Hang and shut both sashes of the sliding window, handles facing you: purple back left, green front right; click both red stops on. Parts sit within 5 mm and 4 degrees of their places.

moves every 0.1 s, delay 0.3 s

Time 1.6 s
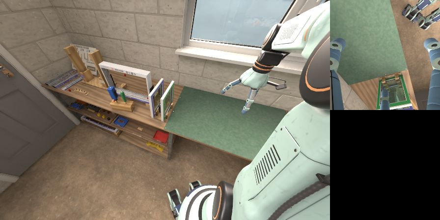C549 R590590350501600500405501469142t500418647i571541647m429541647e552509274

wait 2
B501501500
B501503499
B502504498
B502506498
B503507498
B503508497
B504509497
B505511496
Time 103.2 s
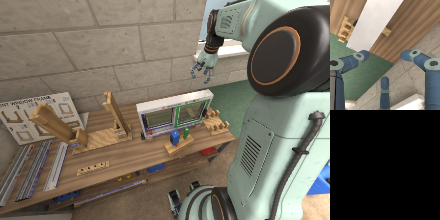C549 R550583387503598519461484591063t500460647i534520647m465520647e547514288

hold
hold
hold
hold
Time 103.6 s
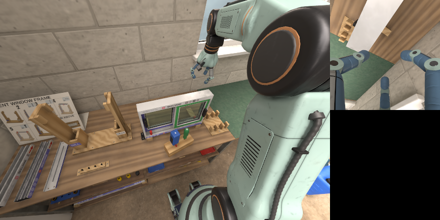C549 R550583387503598519461484591063t500460647i534520647m465520647e547514288

done
